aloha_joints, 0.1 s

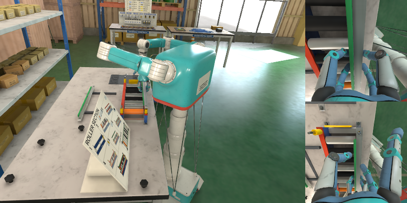R joints 82 37 -66 108 -90 95 94, 387 -76 1034, 0 0 -100, -99 11 0, 32, tips 0 -23 123, 92 0 112, 0 23 123, -94 0 111. L joints 96 33 -93 124 -90 67 12, 278 51 964, -4 -3 -100, -11 -99 3, 37, tips 0 26 122, 24 0 122, 0 -25 122, -25 0 122. Torso joints 496. Base. Camera -448 1084 1586, 46 -74 -49, -83 -56 6
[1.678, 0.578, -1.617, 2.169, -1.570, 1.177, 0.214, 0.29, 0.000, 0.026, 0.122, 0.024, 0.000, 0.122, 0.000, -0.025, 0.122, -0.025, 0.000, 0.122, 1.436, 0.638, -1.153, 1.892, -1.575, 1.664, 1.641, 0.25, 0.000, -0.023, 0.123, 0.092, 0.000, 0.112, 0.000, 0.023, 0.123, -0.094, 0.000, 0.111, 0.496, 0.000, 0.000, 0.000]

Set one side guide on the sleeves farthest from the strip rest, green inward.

[1.667, 0.574, -1.627, 2.168, -1.587, 1.173, 0.217, 0.17, 0.000, 0.009, 0.115, 0.000, 0.004, 0.110, 0.000, -0.002, 0.110, -0.001, 0.004, 0.110, 1.436, 0.638, -1.153, 1.891, -1.575, 1.664, 1.641, 0.26, 0.000, -0.022, 0.123, 0.096, 0.000, 0.108, 0.000, 0.023, 0.123, -0.097, 0.000, 0.108, 0.496, 0.000, 0.000, 0.000]
